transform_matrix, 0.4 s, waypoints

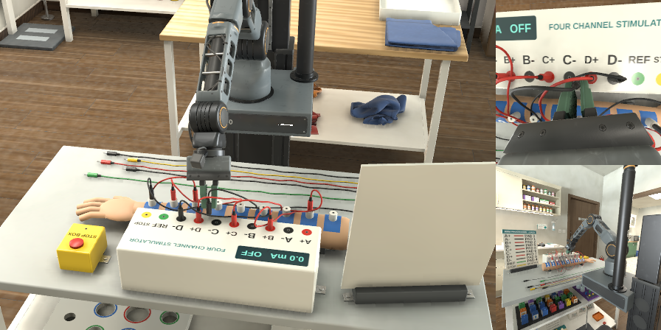R 684 -22 154, 53 6 -85, 10 -99 0, 10. Base. Camera 1871 183 1035, -83 -8 -54, -10 99 0
matrix: 0.843 0.104 0.527 0.684 0.088 -0.995 0.056 -0.022 0.530 -0.001 -0.848 0.154; gripper: 0.010
base: 0.000 0.000 0.000

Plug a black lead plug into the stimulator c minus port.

matrix: 0.843 0.105 0.527 0.695 0.088 -0.995 0.056 -0.016 0.530 -0.001 -0.848 0.154; gripper: 0.000
